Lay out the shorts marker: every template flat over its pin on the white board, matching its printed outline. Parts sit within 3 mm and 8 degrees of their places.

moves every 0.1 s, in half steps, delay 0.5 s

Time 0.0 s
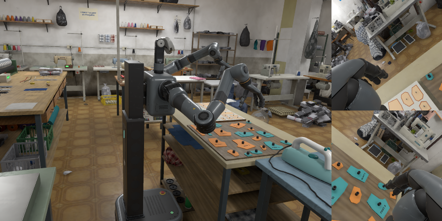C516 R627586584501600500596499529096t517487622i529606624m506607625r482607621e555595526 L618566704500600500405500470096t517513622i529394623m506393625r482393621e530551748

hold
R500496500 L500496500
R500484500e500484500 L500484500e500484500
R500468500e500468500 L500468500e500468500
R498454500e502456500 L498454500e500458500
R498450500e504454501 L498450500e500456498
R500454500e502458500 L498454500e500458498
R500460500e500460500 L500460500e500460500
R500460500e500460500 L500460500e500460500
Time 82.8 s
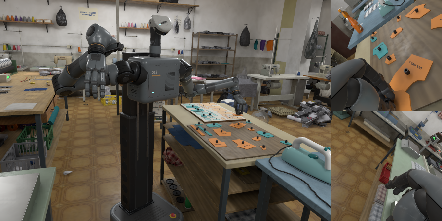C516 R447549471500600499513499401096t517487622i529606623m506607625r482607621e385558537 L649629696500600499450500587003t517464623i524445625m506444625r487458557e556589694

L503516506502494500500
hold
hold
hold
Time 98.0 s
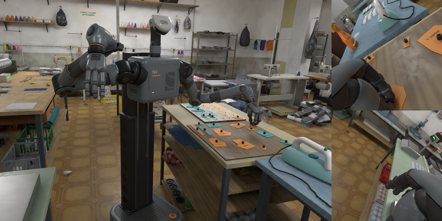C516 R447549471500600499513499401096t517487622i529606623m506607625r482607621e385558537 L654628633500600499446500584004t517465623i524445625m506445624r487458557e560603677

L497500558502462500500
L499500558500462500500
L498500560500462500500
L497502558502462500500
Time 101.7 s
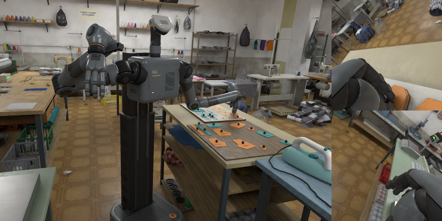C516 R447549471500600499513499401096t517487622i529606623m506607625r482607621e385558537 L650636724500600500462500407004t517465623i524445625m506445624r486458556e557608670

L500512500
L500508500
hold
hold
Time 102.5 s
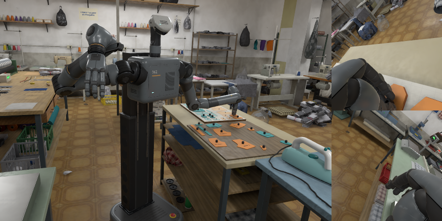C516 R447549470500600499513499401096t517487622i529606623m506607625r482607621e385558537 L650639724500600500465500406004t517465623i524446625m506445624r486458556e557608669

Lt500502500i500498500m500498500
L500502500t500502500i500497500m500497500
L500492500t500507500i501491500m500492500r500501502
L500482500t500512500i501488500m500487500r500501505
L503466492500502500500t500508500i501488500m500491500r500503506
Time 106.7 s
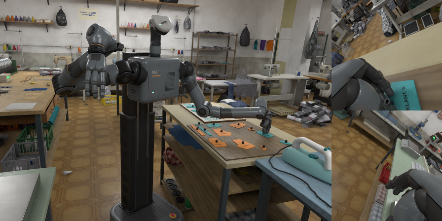C516 R447549471500600499513499401096t517487622i529606623m506607625r482607621e385558537 L675641628500600500430500428011t517468623i525439624m506442625r487459567e572609635

L500488500t501493499i500500499m500504499r500500499
L500476502t501490497i500500499m500505498r500500497
L495462505500504500500t501492498m500503499
L490454513500510500500t500494498i500504499r500500497
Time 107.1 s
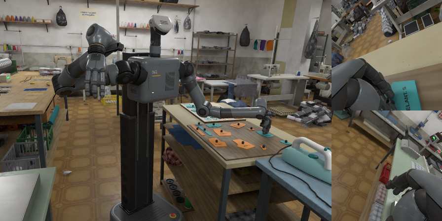C516 R447549471500600499513499401096t517487622i529606623m506607625r482607621e385558537 L675641628500600500430500428008t517468624i524444625m506444625r487459567e572609635

L476456529500520500500m500503499r500500497
L464464546500530500500r500500497e463518554
L447480564500534500500t500494498m500504498r500500497e443522569
L438490577500536500500t500492498i500505499r500500497
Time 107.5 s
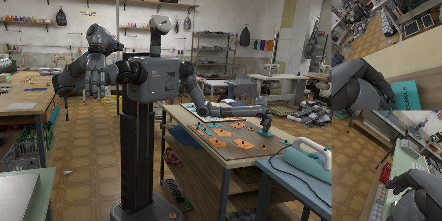C516 R447549470500600499513499401096t517487622i529606623m506607625r482607621e385558537 L675637628500600500429500429004t517464623i524442624m506446624r487459564e572609635

L431496580500534500500t501491498m500504498
L431498580500534500500i500505498r500499497
L431500582500534500500i500506498m500505498
L433500582500534500500
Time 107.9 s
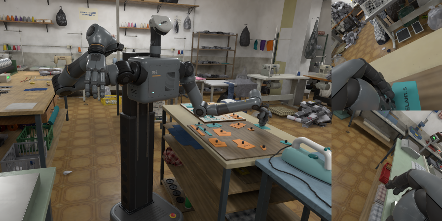C516 R447549470500600499513499401096t517487622i529606623m506607625r482607621e385558537 L667629637500600500417500444004t517465623i524443624m506447625r487459561e565612645

L433500582500534502500
L431500582498534502500m500504498r500499499
L431500582498534500500e417468566
L431500580500534500500e415446584
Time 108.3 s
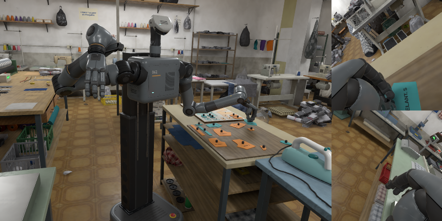C516 R447549470500600499513499401096t517487622i529606623m506607625r482607621e385558537 L653629654500600500405501468003t517464623i524443624m506447624r487459558e547615660

L433500580500534500500e419438578
L433500582500534500500e428444555
L431500582498534500500e435450538
L431500580498536500500e444450531
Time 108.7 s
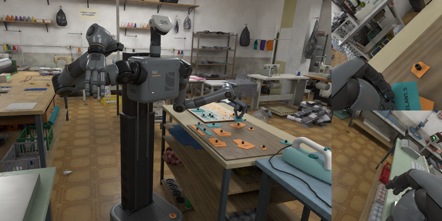C516 R447549471500600499513499401096t517487622i529606623m506607625r482607621e385558537 L638629672500600500400500493003t517465623i524444625m506447624r486458557e529610673

L431500580500536502500e457462521
L433500580500534502500e468470516
L433502580498534500500e473468519
L433500580498536500500e479464521
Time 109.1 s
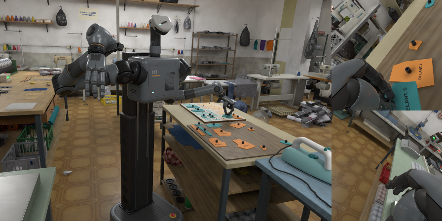C516 R447549471500600499513499401096t517487622i529606623m506607625r482607621e385558537 L623629689500600500402500519003t517465623i524444625m506447624r486457556e512598686

L431500580500536500500
L433500578500536500500e502482516
L438500573500534500500e517502508
L445502564500534500500e525502511
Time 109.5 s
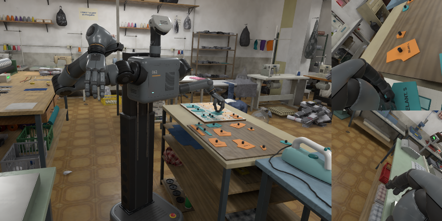C516 R447549471500600499513499401096t517487622i529606623m506607625r482607621e385558537 L608629707500600500410500544003t517465623i524444625m506447624r486457556e504590690

L457516551500536502500e524492517
L469526536500534502500
L481528522502526502500
L491522511502514500500t500490497
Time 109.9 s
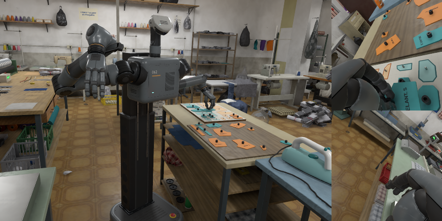C516 R446549471500600499513499401096t517487622i529606623m506607625r482607621e385558537 L592629725501600500426501568003t517465623i524444625m506447624r486457556e504587693

L497512506502506500500
hold
hold
hold
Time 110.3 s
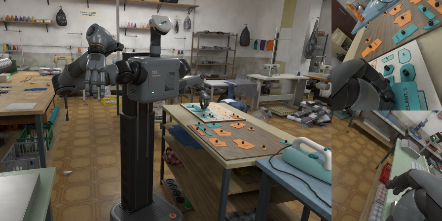C516 R447549471500600499513499401096t517487622i529606623m506607625r482607621e385558537 L587633732500600500442500581003t517465623i524444625m506447624r486457556e509585697

L500502498498494500500
L502504496496486498500
L502506496496484498500
L502508498498492498500
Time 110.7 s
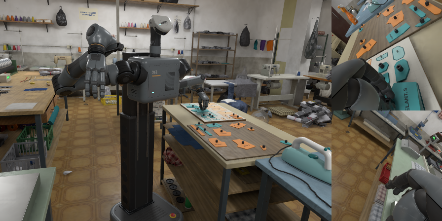C516 R447549471500600499513499401096t517487622i529606623m506607625r482607621e385558537 L586635733500600500444500583003t517465623i524444625m506447624r486457556e510585697

L502510500
L500512500
L500512500
L500512500
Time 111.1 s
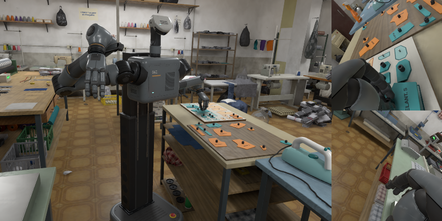C516 R447549471500600499513499401096t517487622i529606623m506607625r482607621e385558537 L587636732501600498438502578003t517465623i524444625m506447625r486457556e508586695

L500512500
L500510500
L500506500
hold
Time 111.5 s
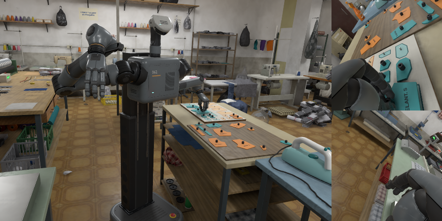C516 R447549471500600499513499401096t517487622i529606623m506607625r482607621e385558537 L587638732502600498437503578003t517465623i524444625m506447625r486457556e509587695

hold
L500504500t501495499i500503499m500502499
Lt500499500i500501500m500501500
Lt500501500i500499500m500499500
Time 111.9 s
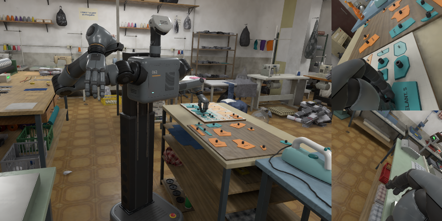C516 R446549470500600499513499401096t517487622i529606623m506607625r482607621e385558537 L587640732502600498437503578004t517465624i524443625m506447625r486457556e509588695

Lt500502500i500498500m500498500
Lt500502500i500497500m500497500
Lt500503500i500497500m500497500
L500494498t500509500i501491500m500488500r500501503
L500482498t500514500i501490500m500486499r500501505
L503466492t500510500i501492500m500488500r500500506
L509458481500502500500t500503500i500497500m500495500r500501506
L518462458500504500500t500498500r500501505
L527474435500506500500r500501504
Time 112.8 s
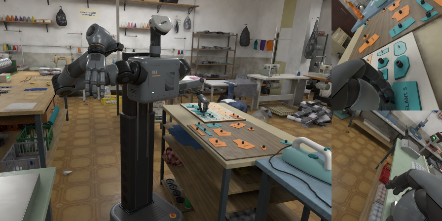C516 R447549471500600499513499401096t517487622i529606623m506607625r482607621e385558537 L587639732502600498437502578016t517471623i525437625m506439624r487458558e509588695

L535488414500508500500m500501500
L541498400498508500500
L542500396498508500500
L542500396500506500500
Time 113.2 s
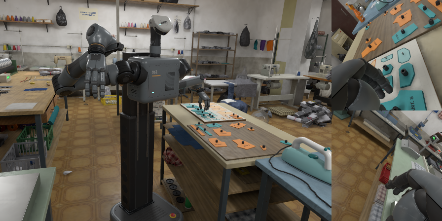C516 R446549471500600499513499401096t517487622i529606623m506607625r482607621e385558537 L589632728502600499439502579029t517477623i525431625m506431624r487459564e507586695

L542500396500506500500
L542500394500508500500
L544500397500508500500
L544498397500506500500
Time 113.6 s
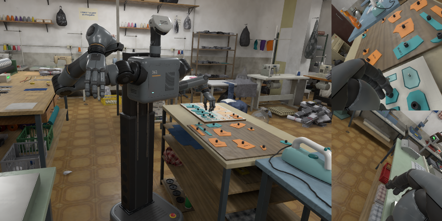C516 R447549471500600499513499401096t517487622i529606623m506607625r482607621e385558537 L597630707502600498443502582027t517475623i525432625m506432624r487459566e506590691

L542498396500506500500
L542500396500508500500e542526485
L542500396500508500500
L542500394500506500500
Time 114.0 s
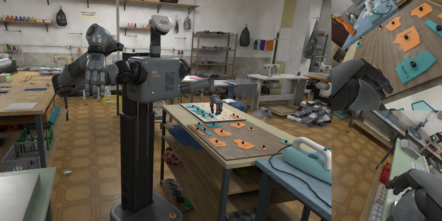C516 R447549471500600499513499401096t517487622i529606623m506607625r482607621e385558537 L606631685501600499448501585027t517475623i525432625m506432624r487459566e510595689

L542500396500506500500
L542500396500508500500
L544500397500508498500
L544498397500506498500
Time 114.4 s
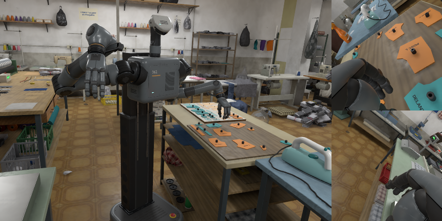C516 R447549471500600499513499401096t517487622i529606623m506607625r482607621e385558537 L615630662501600499452501588027t517475623i525432625m506432624r487459566e519600686

L542498396498506500500
L540500396498508500500e574520459
L542500396500508500500
L542500394500506500500
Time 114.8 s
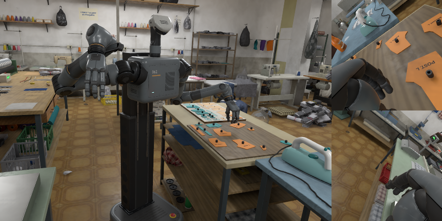C516 R447549471500600499513499401096t517487622i529606623m506607625r482607621e385558537 L624631640501600500457500590027t517475623i525432625m506432624r487459566e533604683

L542498394500506498500
L540500396500508498500
L540500396500508500500
L542500396500506500500
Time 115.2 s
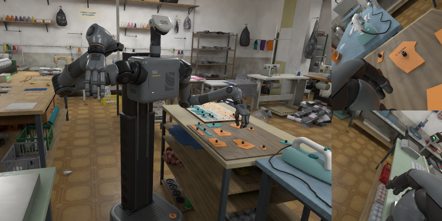C516 R447549471500600499513499401096t517487622i529606623m506607625r482607621e385558537 L633631617500600500462500592027t517475623i525432625m506432624r487459566e549607675

L539504404498506500500
L533512416498508498500e543492435
L525522435498508498500
L516528452498506500500
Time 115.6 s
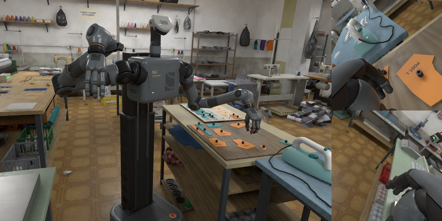C516 R447549471500600499513499401096t517487622i529606623m506607625r482607621e385558536 L642631595500600501466499594027t517475623i525432625m506432624r487459566e565607664

L512528473500504500500
L506524487
L503514494
hold
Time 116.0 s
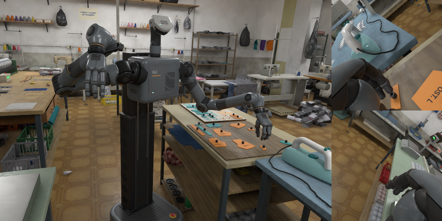C516 R447549470500600499513499401096t517487622i529606623m506607625r482607621e385558537 L650633576500600500472500596027t517475623i525432625m506432624r487459566e576605650

hold
hold
L500508500t500496500i500505500m500504500
L500516498
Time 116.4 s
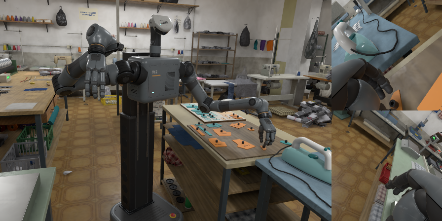C516 R447549471500600499513499401096t517487622i529606623m506607625r482607621e385558537 L652638572500600501473499596027t517475623i525432625m506432624r487459566e577605647

L498520498t500496500i500505500m500504500
L500516500t500496500i499505500m500504500
Li500505500m500504500
L500502500t500496500i499506500m500504500
Lt500496500i499506500m500504500
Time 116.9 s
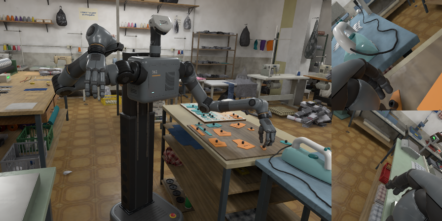C516 R447549471500600499513499401096t517487622i529606623m506607625r482607621e385558537 L652639572500600500473500596024t517474623i525434625m506433624r487459566e577605647

Lt500496500i499506500m500504500
Lt500498500m500504500
Lt500501500i500501499m500505500
Lt500498499i500503499m500500499
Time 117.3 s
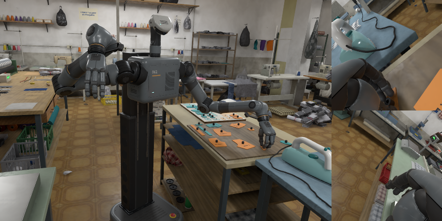C516 R447549471500600499513499401096t517487622i529606623m506607625r482607621e385558537 L652642572500600500473500596014t517469623i525440625m506438624r487459566e576606647

L500498500t501493498i500504499m500501499r500500499
L500488500t501490498i500505499r500500497
L500476502m500502499
L499462508m500503499r500500497
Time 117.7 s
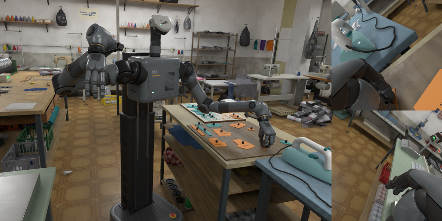C516 R447549471500600499513499401096t517487622i529606623m506607625r482607621e385558537 L652642572500600500473500596007t517467624i524445625m506443625r487459566e576606647

L496454518i500504499m500505498r500500497
L491456537500496500500
L488466559500494500500r500500497
L483478583500494500500
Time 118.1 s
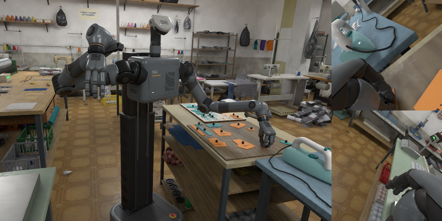C516 R447549471500600499513499401096t517487622i529606623m506607625r482607621e385558537 L652639572500600500473500596004t517465623i524447625m506442624r487459564e577605647

L477488600500494500500t501492497m500505498r500500497
L476496608500492502500t501491497i500504498m500506498e448508560
L476500608500492502500t501490497r500499498
L476500606500494502500i500505498
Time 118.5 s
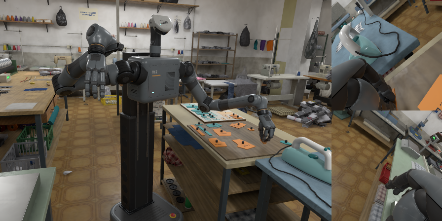C516 R447549470500600499513499401096t517487622i529606623m506607625r482607621e385558537 L650631578500600500472500596004t517465623i524447625m506442624r487459561e575605653

L476500608500494500500i500504499m500506497r500499499
L476502608502492500500m500507497r500499499
L476502608502492502500
L476500608500494502500
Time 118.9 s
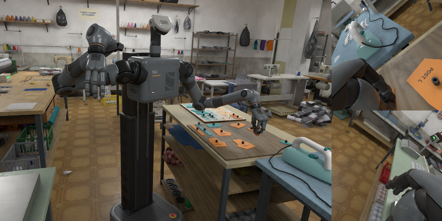C516 R447549471500600499513499401096t517487622i529606623m506607625r482607621e385558537 L646629599500600500466500594003t517464623i524448625m506442625r487459558e565606666

L478500606500494500500e450494532
L478502606502492500500t500492498i500503499m500506498
L476500606502492502500t500491497m500506497
L476500608500494500500t500492498
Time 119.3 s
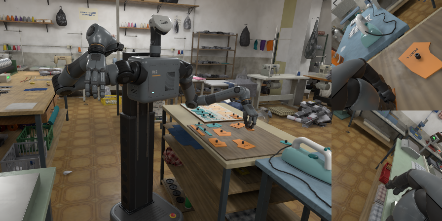C516 R447549471500600499513499401096t517487622i529606623m506607625r482607621e385558537 L640629622501600500462500592003t517464623i524448625m506443625r487458557e552605677

L476502608500494500500t500493498i500502499m500505497
L476502608500494502500
L476500606500492502500m500505498
L476500606502492500500
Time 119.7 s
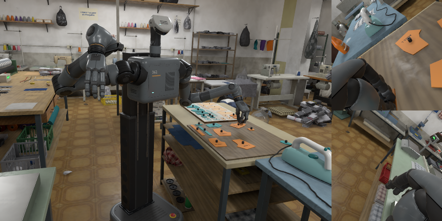C516 R447549471500600499513499401096t517487622i529606623m506607625r482607621e385558537 L635629645500600500457500590003t517465623i524448625m506443625r486457557e542603684

L476502606502494500500
L477504598500494500500
L481508586500492500500
L485520569502492500500
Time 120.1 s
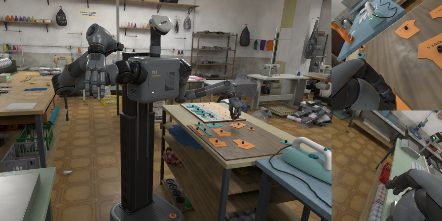C516 R447549471500600499513499401096t517487622i529606623m506607625r482607621e385558537 L630629668500600500453501588003t516465623i524448625m506442624r486457557e534599689

L490528549502494500500
L494528529500496500500
L496522514500496500500
L499512506
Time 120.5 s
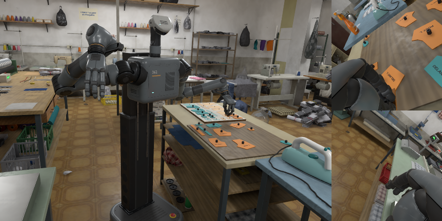C516 R447549471500600499513499401096t517487622i529606623m506607625r482607621e385558537 L625629690501600500448501585003t516465623i524448624m506442625r486457557e530596693

hold
hold
L500500498
hold
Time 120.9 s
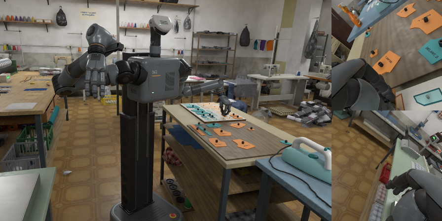C516 R447549471500600499513499401096t517487622i529606623m506607625r482607621e385558537 L623635700500600500444501583003t516465623i524448624m506442625r486457557e529596693

hold
L498502498
L499504496500502500500
L499506496
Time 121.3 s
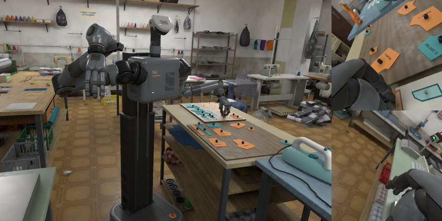C516 R447549471500600499513499401096t517487622i529606623m506607625r482607621e385558537 L623636700500600500444500583003t516465623i524448624m506442625r486457557e529596692

L501510496t501493498i500501500m500506497
L500512498
L500512500
L500512500
L502512500
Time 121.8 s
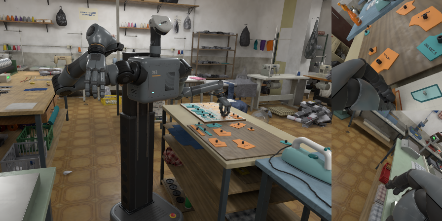C516 R447549471500600499513499401096t517487622i529606623m506607625r482607621e385558537 L622637700500600500445500583003t516465623i524448624m506442625r486457557e529596692

L502510500
L500506500
L500500500t501491497i500502499
Lt501490497m500506497
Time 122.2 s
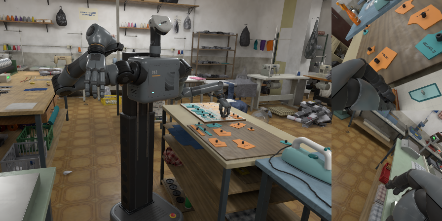C516 R446549471500600499513499401096t517487622i529606623m506607625r482607621e385558537 L622639699500600500445500583003t517465623i524448625m506443624r486457557e529597692

hold
hold
hold
hold
